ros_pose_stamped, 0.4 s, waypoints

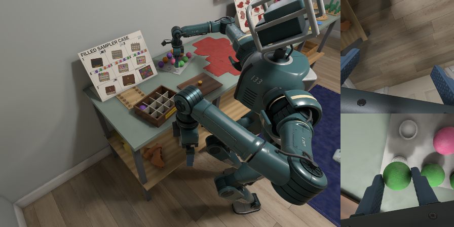R 365 -555 73, 0 -1 -100, -8 -100 1, 42. L 408 274 268, 0 0 -100, 0 100 0, 110. Base. Camera 473 682 842, -2 -70 -71, -100 7 -4
right_pose: {position: {x: 0.3652, y: -0.5548, z: 0.0725}, orientation: {x: 0.999, y: -0.042, z: 0.002, w: 0.005}}
right_gripper: {position: 0.0423}
left_pose: {position: {x: 0.4083, y: 0.2736, z: 0.2682}, orientation: {x: 0.000, y: -1.000, z: 0.002, w: 0.001}}
left_gripper: {position: 0.1100}
base: {forward: 0.0000, left: 0.0000, turn_left: 0.000}

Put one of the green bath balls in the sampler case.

right_pose: {position: {x: 0.3982, y: -0.4951, z: 0.1089}, orientation: {x: 0.994, y: -0.107, z: 0.003, w: 0.001}}
right_gripper: {position: 0.0374}
left_pose: {position: {x: 0.4084, y: 0.2738, z: 0.2681}, orientation: {x: 0.000, y: -1.000, z: 0.002, w: 0.001}}
base: {forward: 0.0002, left: 0.0001, turn_left: 0.000}
